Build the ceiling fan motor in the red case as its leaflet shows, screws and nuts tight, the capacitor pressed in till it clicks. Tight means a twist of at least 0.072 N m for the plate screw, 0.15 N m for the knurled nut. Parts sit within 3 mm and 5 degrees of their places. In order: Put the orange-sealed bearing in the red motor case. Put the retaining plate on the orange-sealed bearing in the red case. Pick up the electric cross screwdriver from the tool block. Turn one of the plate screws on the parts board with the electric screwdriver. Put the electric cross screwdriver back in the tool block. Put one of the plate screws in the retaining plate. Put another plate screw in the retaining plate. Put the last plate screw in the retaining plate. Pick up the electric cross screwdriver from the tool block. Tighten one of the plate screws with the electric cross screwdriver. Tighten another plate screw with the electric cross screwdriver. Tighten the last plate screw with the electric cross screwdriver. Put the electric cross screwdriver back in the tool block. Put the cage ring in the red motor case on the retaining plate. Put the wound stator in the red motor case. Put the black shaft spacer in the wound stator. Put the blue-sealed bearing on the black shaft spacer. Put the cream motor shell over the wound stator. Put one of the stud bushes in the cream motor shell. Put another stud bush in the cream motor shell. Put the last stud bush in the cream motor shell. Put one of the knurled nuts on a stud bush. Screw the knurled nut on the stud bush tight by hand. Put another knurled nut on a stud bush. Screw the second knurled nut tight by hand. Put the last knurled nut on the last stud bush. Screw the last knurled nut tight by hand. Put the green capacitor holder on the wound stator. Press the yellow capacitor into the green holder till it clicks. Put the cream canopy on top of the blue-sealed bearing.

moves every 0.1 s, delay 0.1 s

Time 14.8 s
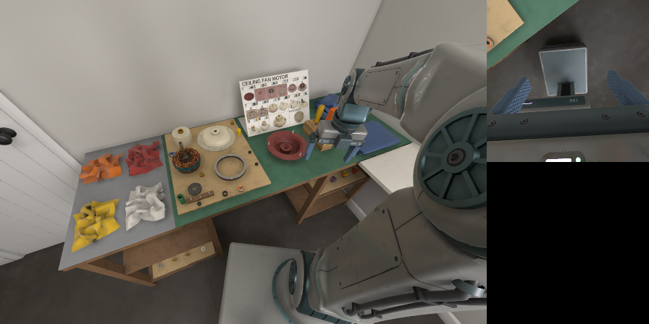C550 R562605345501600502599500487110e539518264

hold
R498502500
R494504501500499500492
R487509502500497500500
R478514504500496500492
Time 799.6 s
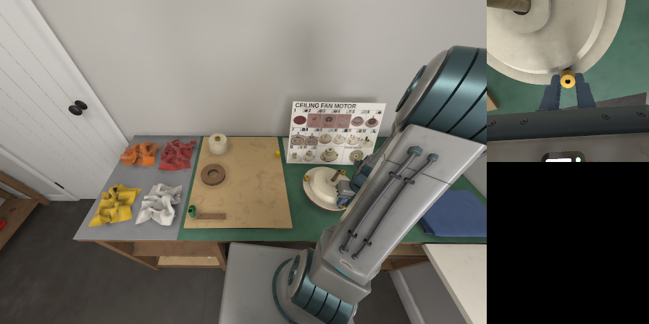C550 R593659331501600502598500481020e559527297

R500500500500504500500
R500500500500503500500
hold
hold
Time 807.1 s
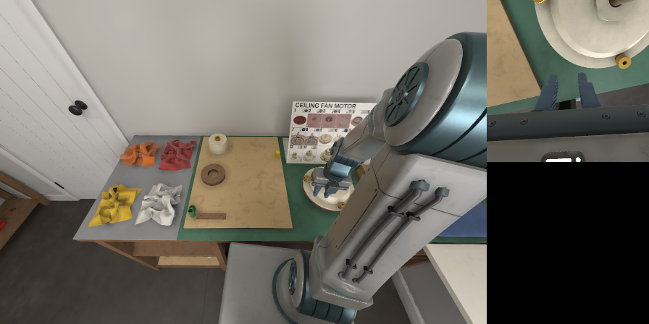C550 R566647336501600501598499480030e544520284

R452500505500496500500
R452498505501495501500
R453498505500495501500
R453499506500495500504
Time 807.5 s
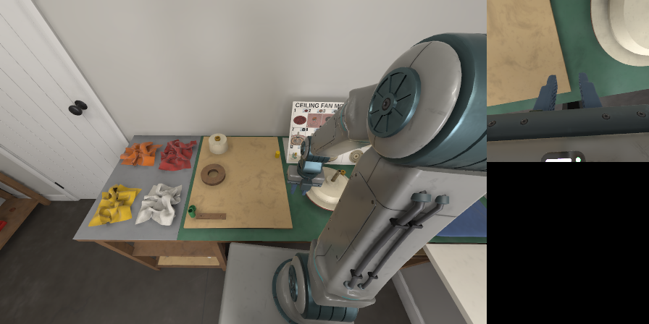C550 R545647339501600502599499486030e539520282

R452499507500495500500
R451498506500495501500
R453499503500494501500
R455501500500494501500
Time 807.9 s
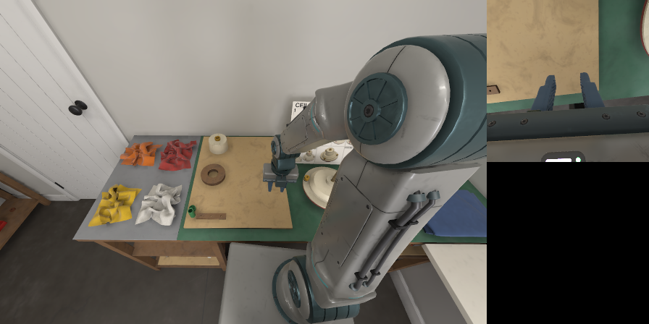C550 R525646341501600502600499493034e535520284

R454502497500495501500
R453503494500495500500
R452502492500495500500
R453501491500495501505
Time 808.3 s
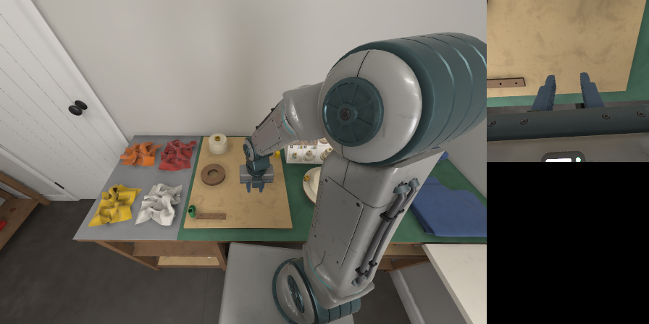C550 R505647340501600502600499501034e529521287

R454501490500495501500
R455502490500495500500
R455500491500495500500
R455499492500495501500
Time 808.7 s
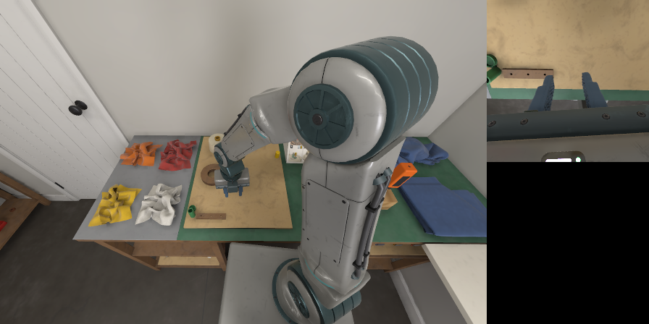C550 R485647336501600502600499509039e522523290

R454500491500495501500
R453501490500495500503
R454501489500496500500
R456501489500497501495
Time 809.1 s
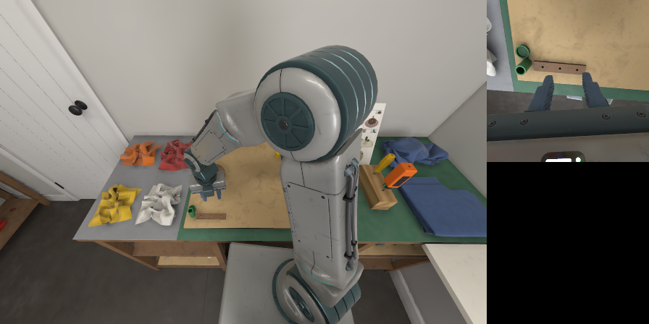C550 R465647332501600502599499516042e514526293

R458506491
R461513493
R475523495
R490529497
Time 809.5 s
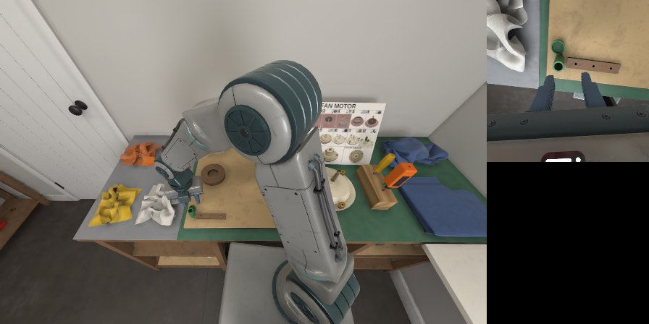C550 R447650328500600502598499519037e503531296

R499524500
R500515500
R501506500
hold
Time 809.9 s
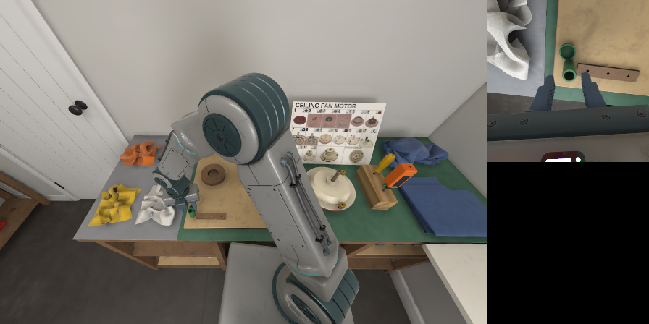C550 R444660327500600502598500518037e497536300

hold
R500500500
hold
R500501500
R500501500500500500503
R500503500
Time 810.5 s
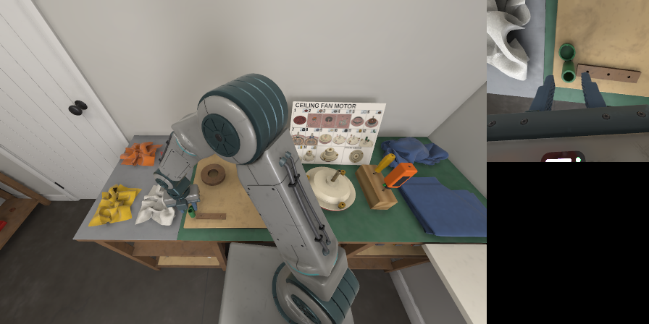C550 R444660328500600502598500518037e497536300

R501505500500500500495
R501506500
R501506499
R501507499
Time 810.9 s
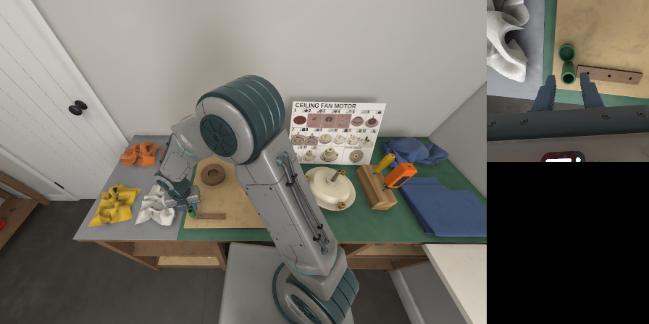C550 R444662328500600502598500518034e496537301

R501507500500500500496
R500507501
R500507500
R500507500
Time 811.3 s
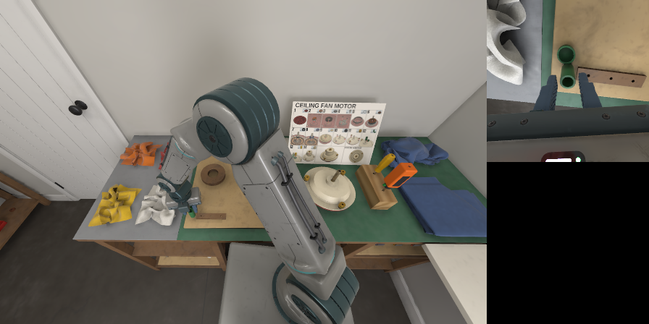C550 R445665327500600502598500519030e494538302

R500506500
R500503501
R501501500
R501500500
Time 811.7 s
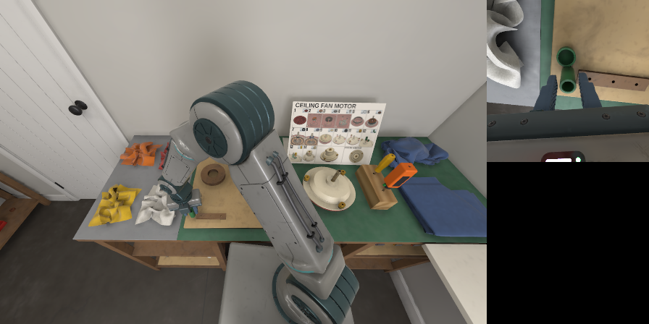C550 R445668328500600502598500518030e493539303

hold
hold
R500500500500500500494
hold
hold
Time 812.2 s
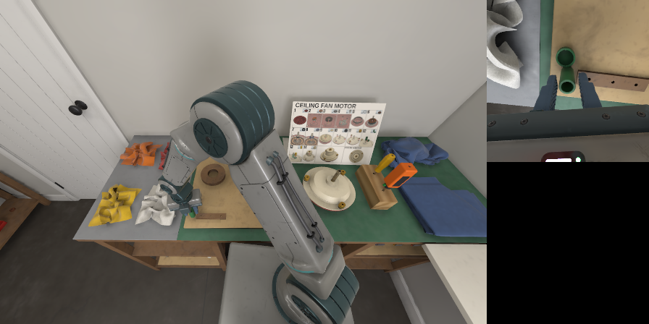C550 R445668328500600502598500518028e493539303

R500500500500500500494
hold
R500499500500500500494
hold
R500500500500500500494
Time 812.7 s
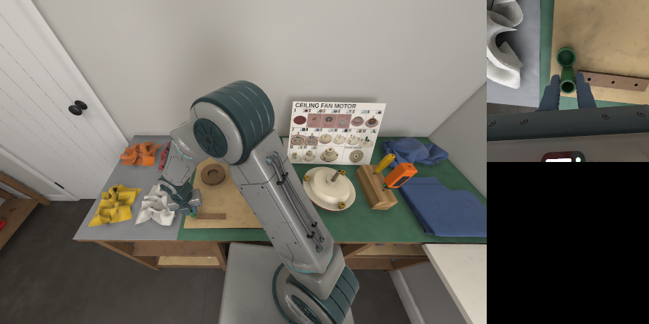C550 R445668328500600502598500519021e493539303

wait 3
R501495500
R501488500
R500478499
R501470500
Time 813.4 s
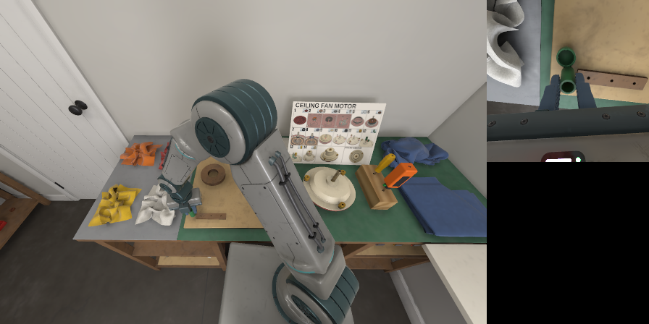C550 R445666328500600502598500519021e494538302

R509463501
R519462502500501500500
R529469505500507500500
R537477508500513499500
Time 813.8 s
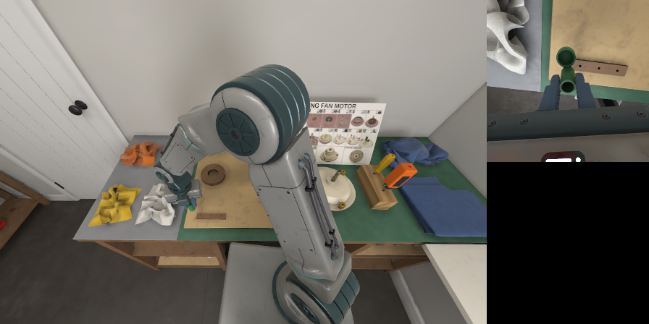C550 R448651328500600502598500518021e504531296

R542482512500516499500
R545484512500517500500
R546486511500518500500
R546487509499518500500
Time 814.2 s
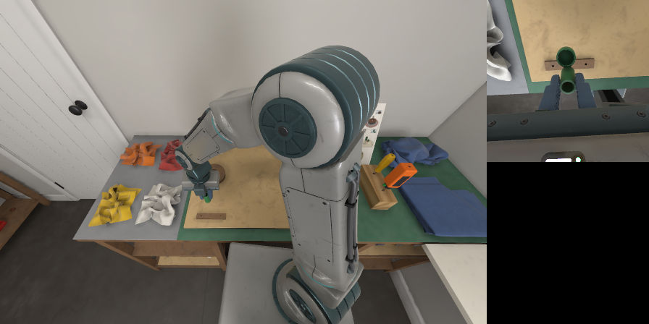C550 R466643332500600502600500496021e516524289

R545488509499517499500
R545488509500517499500
R545489510500518500500
R545490509500518500500
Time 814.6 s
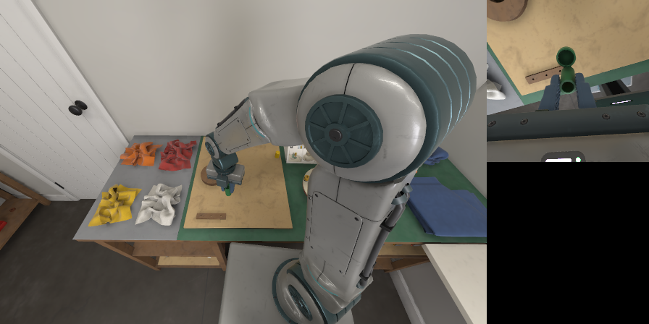C550 R485637336501600501596500471021e525521282

R545491508500517499500
R545490508500517499500
R544488509500517500500
R544487510500517500500
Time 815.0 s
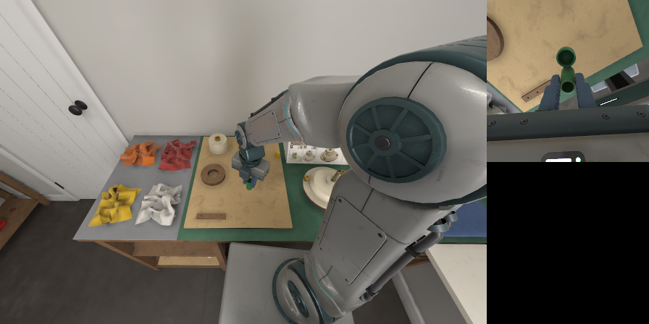C550 R505633340501600501585500447021e532519276

R545487510500517499500
R546488510500518499500
R547490510500518500500
R548491510500517500500
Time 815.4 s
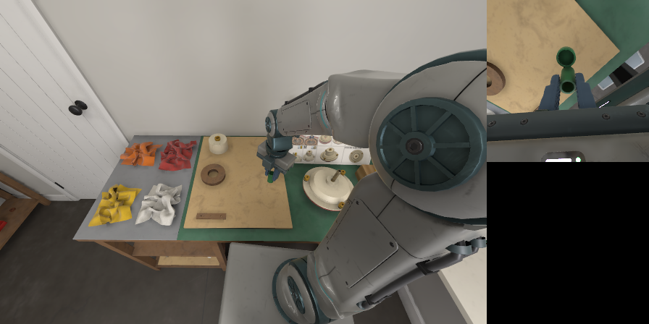C550 R525628344501600501568500427021e536518272

R547491510500517499500
R546492510500517499500
R544493508500517499500
R543494506500518500500
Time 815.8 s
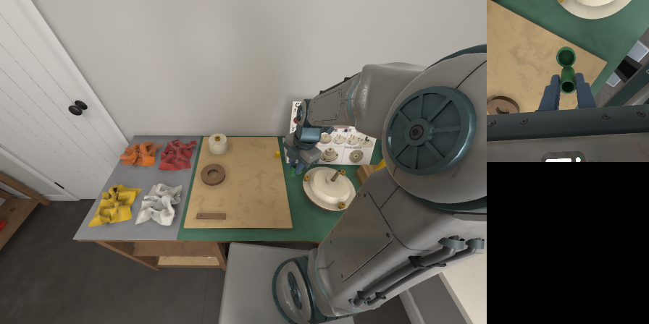C550 R545624348501600500548500412021e538518273

R545495506500518500500
R547497507500517499500
R547498508500513499500
R547498508500509500500
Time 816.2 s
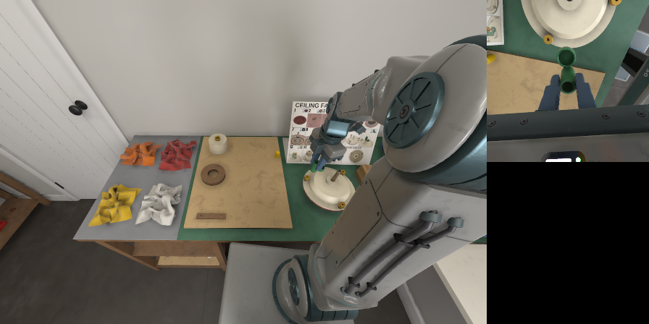C550 R564622351501600500523499403021e540519278

R547499507500505500500
R546501507
R537509506
R526517505
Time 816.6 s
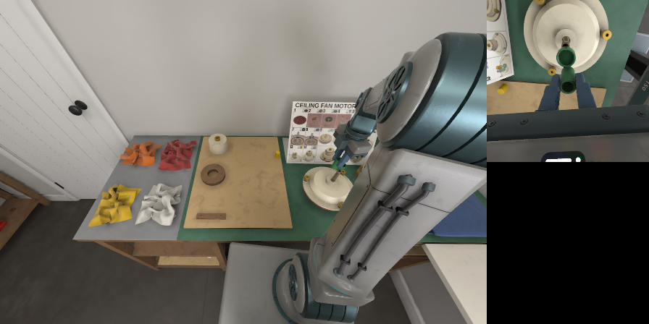C550 R584621354501600500515499401021e544521287

R513518503
R504513501e499504510
R499507500
hold
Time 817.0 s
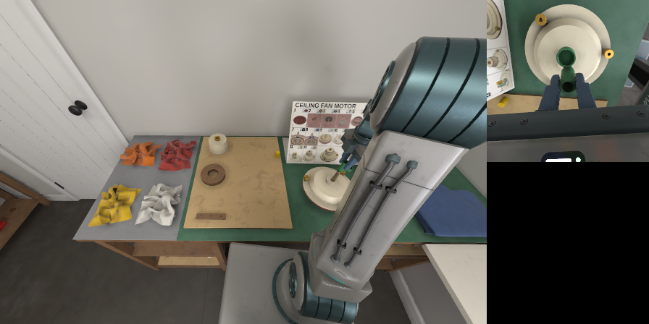C550 R591628355501600500515499401021e546524294

R500500500
hold
hold
R499499500
R498499499
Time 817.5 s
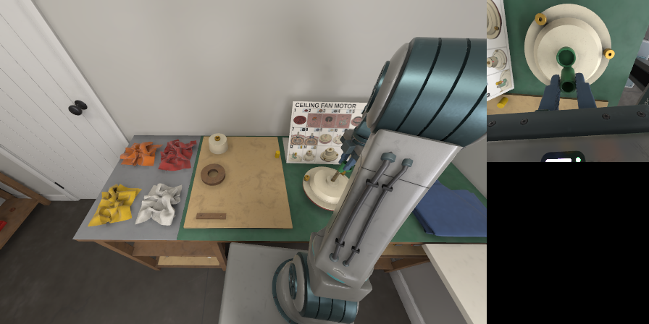C550 R591628355502600500515499401021e546524294

hold
hold
R500501500
hold
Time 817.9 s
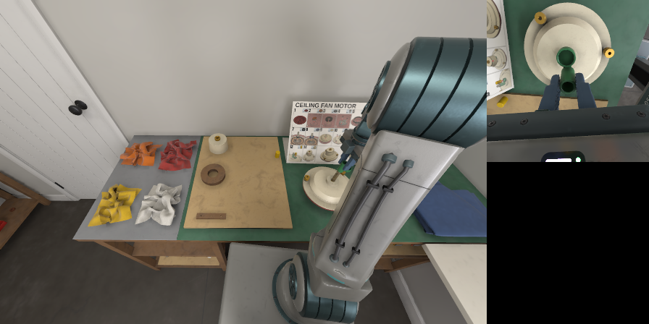C550 R591628355502600500515499401021e546523294

R500501500
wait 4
R500500501
hold
R499501501
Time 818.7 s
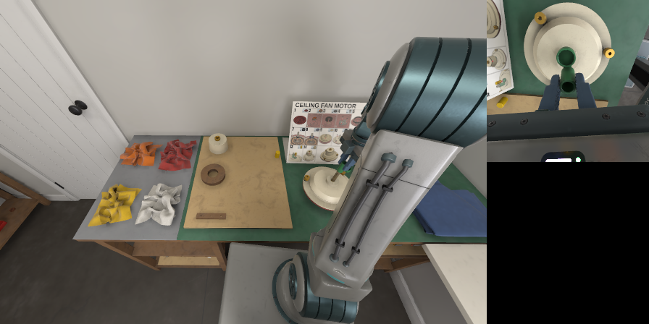C550 R591629355502600500515499401021e546524294

R499502500
hold
R500501500
R500501500
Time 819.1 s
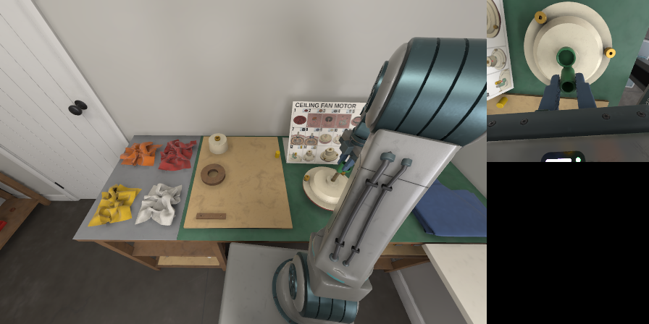C550 R590629355502600500515499401021e546524294

R500502500
R500502499
R500503500
R499503500
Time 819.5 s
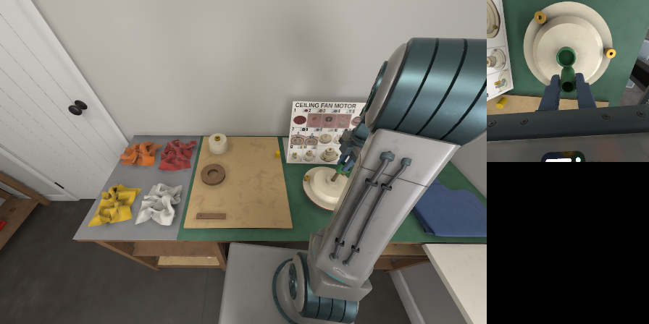C550 R590630355502600500515499401021e546524295

R499504500
R499504500
R499505500
R500506500
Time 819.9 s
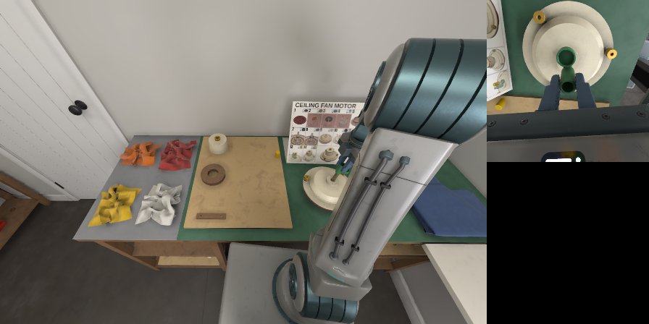C550 R590631355502600500515499401021e546524296

R500506501
R500506501
R500506500
R500507499
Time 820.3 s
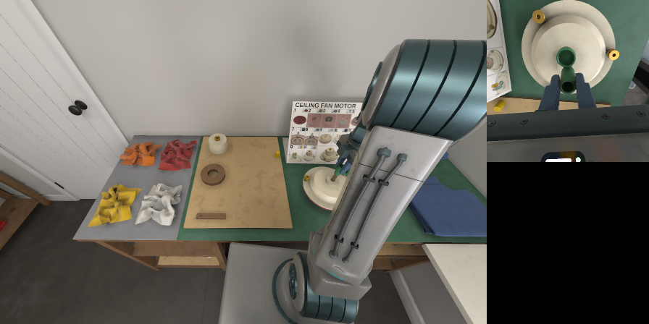C550 R590634355502600500515499401021e546525297

R500506499
R500506500
R499506500
R499506500
